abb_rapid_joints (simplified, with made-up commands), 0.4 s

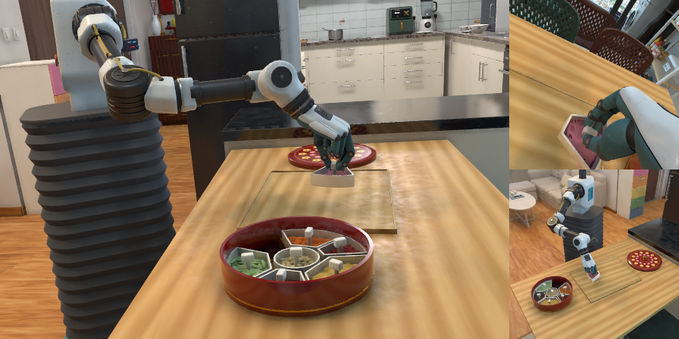R joints 4 65 85 49 -55 41, 462 -622 900, 9 12 -99, 80 -60 0, 7, tips 15 36 124, 24 58 125, 7 58 125, -10 43 56, -22 42 51. Torso joints 339. Base. Camera -13 -1591 1215, 28 92 -28, 95 -31 -8
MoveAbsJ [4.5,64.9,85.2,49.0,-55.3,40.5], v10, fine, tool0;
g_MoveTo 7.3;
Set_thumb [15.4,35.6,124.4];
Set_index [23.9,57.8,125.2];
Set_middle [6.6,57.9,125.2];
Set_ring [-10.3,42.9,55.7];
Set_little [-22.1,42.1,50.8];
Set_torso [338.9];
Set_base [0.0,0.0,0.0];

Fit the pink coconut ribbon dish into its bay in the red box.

MoveAbsJ [1.4,66.0,82.8,34.1,-63.6,72.6], v200, fine, tool0;
g_MoveTo 0.0;
Set_thumb [17.1,51.0,119.1];
Set_index [22.9,51.5,123.3];
Set_middle [5.5,50.3,122.3];
Set_ring [-10.5,43.2,55.6];
Set_little [-21.6,42.1,50.6];
